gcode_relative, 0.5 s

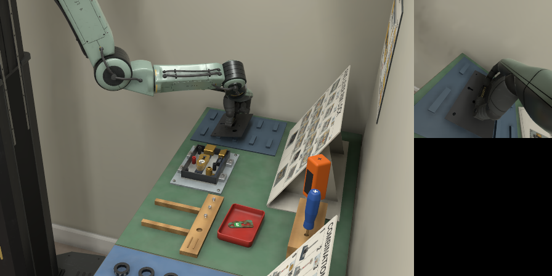R 525 300 30, 0 3 -100, 15 99 3, 23, tips 23 26 130, 23 82 131, 8 53 76, -13 50 68. Base. Camera 631 -1249 899, -10 85 -52, 99 14 4

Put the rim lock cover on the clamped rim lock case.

G91 G1 X-11.4 Y-62.9 Z29.9 A0.0 B0.0 C0.0 S8.0
M100 (middle) 0.0 1.0 -1.1
M100 (ring) -1.0 1.9 -0.6
